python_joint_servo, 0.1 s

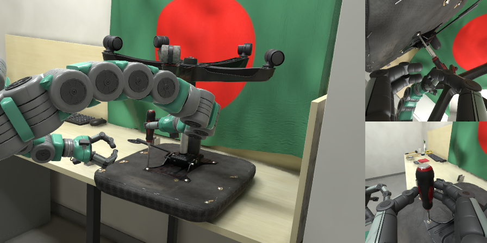R joints 45 21 -6 13 -101 -31 153, 782 -347 238, 44 86 -25, 89 -45 -1, 25, tips 0 -21 144, 12 21 146, -12 21 146. L joints -29 16 -13 30 6 -24 -113, 683 -266 157, 75 -65 -13, 57 53 63, 12, tips 0 15 129, 12 -14 130, -12 -14 130. Camera -406 -931 591, 90 36 -25, 39 -92 7
right.servo_j([0.781, 0.367, -0.113, 0.229, -1.758, -0.532, 2.677])
right.gripper.move(0.025)
right.move_thumb(0.000, -0.021, 0.144)
right.move_index(0.012, 0.021, 0.146)
right.move_middle(-0.012, 0.021, 0.146)
left.servo_j([-0.513, 0.276, -0.224, 0.528, 0.098, -0.419, -1.970])
left.gripper.move(0.012)
left.move_thumb(0.000, 0.015, 0.129)
left.move_index(0.012, -0.014, 0.130)
left.move_middle(-0.012, -0.014, 0.130)

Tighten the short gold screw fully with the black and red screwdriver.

right.servo_j([0.750, 0.330, -0.100, 0.290, -1.689, -0.494, 2.573])
right.gripper.move(0.010)
right.move_thumb(0.000, 0.005, 0.132)
right.move_index(0.012, -0.002, 0.136)
right.move_middle(-0.012, -0.002, 0.136)
